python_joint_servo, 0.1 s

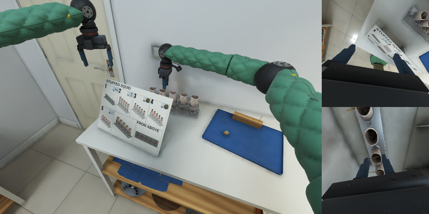R joints 89 21 -91 73 89 -88 -18, 938 -27 177, 0 0 -100, -94 34 0, 36. L joints 105 51 -92 98 -80 98 -132, 806 300 374, 0 0 -100, 0 -100 0, 110. Torso joints 731. Base. Camera 153 3 641, 77 0 -63, 0 -100 0
right.servo_j([1.547, 0.366, -1.581, 1.274, 1.551, -1.536, -0.318])
right.gripper.move(0.036)
left.servo_j([1.834, 0.882, -1.612, 1.704, -1.391, 1.704, -2.312])
left.gripper.move(0.110)
torso.move(0.731)
base.move(0.000, 0.000, 0.000)

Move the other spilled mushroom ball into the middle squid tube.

right.servo_j([1.547, 0.395, -1.575, 1.311, 1.554, -1.537, -0.319])
base.move(0.000, 0.000, -0.001)
